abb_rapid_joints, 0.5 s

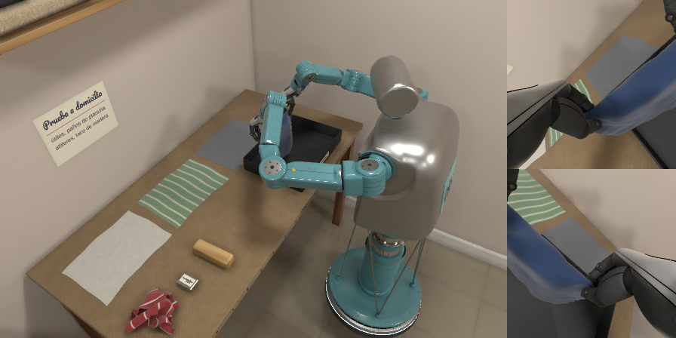R joints 90 24 -61 95 58 -103 58, 557 -106 1043, -17 0 -99, 99 0 -17, 0, tips 16 41 123, 21 56 125, 4 57 125. L joints 91 25 -63 95 59 -101 58, 558 107 1042, -17 0 -99, -99 0 17, 2, tips 16 -40 123, 21 -56 125, 4 -57 124. Torso joints 267. Base. Camera -123 1128 2006, 43 -60 -68, -84 -54 -6
T_ROB_R: MoveAbsJ [90.5,24.2,-61.3,94.5,57.7,-102.7,58.2], vmax, fine, tool0;
T_ROB_R: g_MoveTo 0.4;
T_ROB_R: Set_thumb [15.7,41.2,123.4];
T_ROB_R: Set_index [21.3,56.3,124.7];
T_ROB_R: Set_middle [4.3,56.7,124.8];
T_ROB_L: MoveAbsJ [91.4,25.0,-62.7,94.5,59.0,-101.4,58.4], vmax, fine, tool0;
T_ROB_L: g_MoveTo 1.5;
T_ROB_L: Set_thumb [15.6,-39.7,123.5];
T_ROB_L: Set_index [20.8,-55.6,124.8];
T_ROB_L: Set_middle [4.1,-56.8,124.4];
Set_torso [267.3];
Set_base [0.0,0.0,0.0];

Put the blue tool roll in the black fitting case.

T_ROB_R: g_MoveTo 0.0;
T_ROB_R: Set_thumb [16.4,47.4,121.3];
T_ROB_R: Set_index [20.9,51.4,122.9];
T_ROB_R: Set_middle [4.4,55.4,123.4];
T_ROB_L: MoveAbsJ [91.4,25.1,-62.6,94.6,59.0,-101.4,58.4], vmax, fine, tool0;
T_ROB_L: g_MoveTo 0.0;
T_ROB_L: Set_thumb [15.7,-46.0,121.4];
T_ROB_L: Set_index [21.1,-51.2,123.5];
T_ROB_L: Set_middle [4.2,-55.0,123.7];
Set_base [0.7,-8.4,0.0];
